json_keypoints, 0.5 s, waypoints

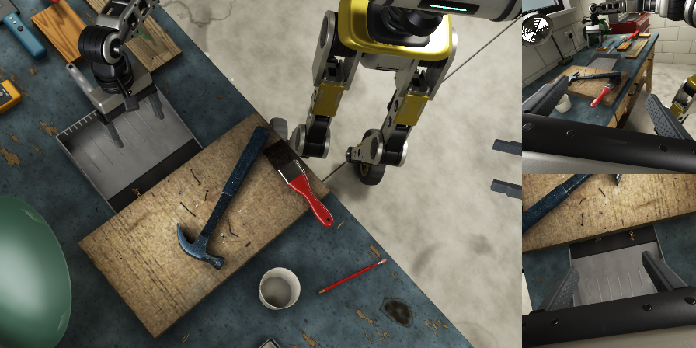R 371 -584 169, 30 30 -90, 71 -71 0, 90. L 431 93 312, -23 -95 -21, -86 30 -40, 110. Camera 888 -465 1330, -36 11 -93, -6 99 14
{"right": {"points": [335.0, -620.1, 277.8, 332.0, -544.8, 169.5, 409.6, -622.5, 169.0]}, "left": {"points": [458.0, 207.1, 337.9, 374.6, 112.5, 285.8, 487.0, 73.8, 338.4]}}

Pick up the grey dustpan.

{"right": {"points": [216.2, -738.6, 223.2, 221.5, -676.6, 113.1, 278.0, -733.1, 113.0]}, "left": {"points": [458.0, 207.2, 337.9, 374.6, 112.5, 285.9, 487.0, 73.8, 338.5]}}
